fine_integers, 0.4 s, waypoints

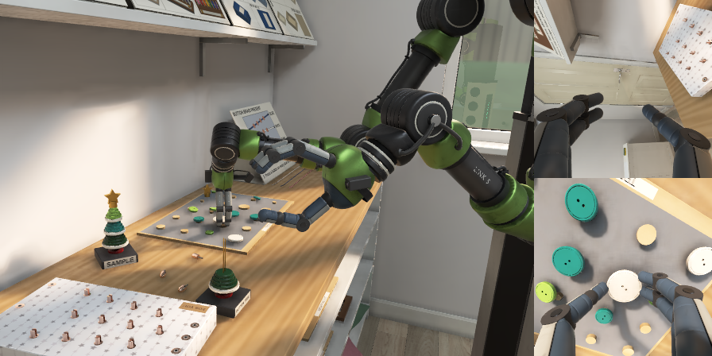R 621 -245 835, 0 0 -100, -21 98 0, 40, tips 0 -28 145, 12 28 146, -12 29 147. L 507 337 1093, 96 26 -13, -13 -3 -99, 53, tips 0 35 145, 12 -35 146, -12 -35 146. Base. Camera 512 907 1265, -1 -96 -26, -100 0 4
62105,-24470,83456,3330,-31238,25,3962,0,-2816,14477,1151,2823,14636,-1152,2889,14654,50684,33668,109256,-14279,10950,-9588,5304,0,3543,14531,1151,-3471,14640,-1151,-3471,14640,0,0,0

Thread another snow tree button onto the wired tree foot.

61633,-16022,87794,4516,-31130,38,2498,0,-1215,13983,1152,1609,14300,-1151,1552,14313,50672,33665,109256,-14278,10949,-9589,5326,0,3575,14530,1152,-3434,14619,-1151,-3434,14619,13,-6,-1
